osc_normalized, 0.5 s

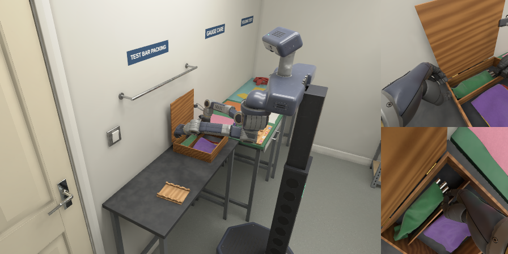R 585 -231 869, 0 79 -62, 18 -61 -78, 0, tips 33 78 95, 29 110 121, 5 40 64, -10 37 59, -22 38 54. L 586 -31 963, 16 -42 -89, -97 9 -21, 26, tips 15 -26 124, 21 -68 125, 4 -67 125, -13 -68 121, -28 -70 109. Base. Camera -185 1228 1831, 44 -76 -48, -86 -50 1

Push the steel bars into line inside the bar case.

[-0.008, -0.025, -0.019, -0.127, -0.011, -0.001, 1.00, 0.000, 0.000, 0.000, 0.002, -0.006, -0.002, 0.000, 0.000, 0.000, 0.000, 0.000, 0.000, 0.000, 0.000, 0.000, 0.000, 0.000, 0.000, 0.000, 0.000, 0.000, 0.44, 0.000, 0.000, 0.000, 0.000, 0.000, 0.000, 0.000, 0.000, 0.000, 0.000, 0.000, 0.000, 0.000, 0.000, 0.000, 0.000, 0.000, 0.000]
